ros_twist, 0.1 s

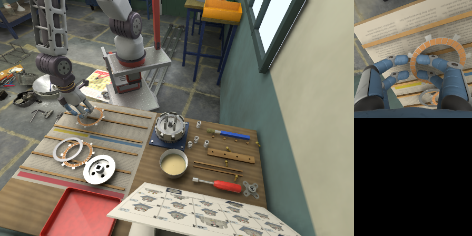R 601 -320 26, 0 0 -100, 77 64 0, 14, tips 19 -16 130, 18 14 130, -18 15 131, -18 -16 131. Camera 1223 -175 626, -56 31 -77, 43 90 5

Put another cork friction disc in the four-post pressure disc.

twist: {linear: {x: 0.023, y: 0.033, z: 0.041}, angular: {x: 0.00, y: -0.06, z: -0.13}}
gripper: {position: 0.000}
thumb: {thumb_x: 0.000, thumb_y: 0.000, thumb_z: 0.000}
index: {index_x: 0.000, index_y: 0.000, index_z: 0.000}
middle: {middle_x: 0.000, middle_y: 0.000, middle_z: 0.000}
ring: {ring_x: 0.000, ring_y: 0.000, ring_z: 0.000}
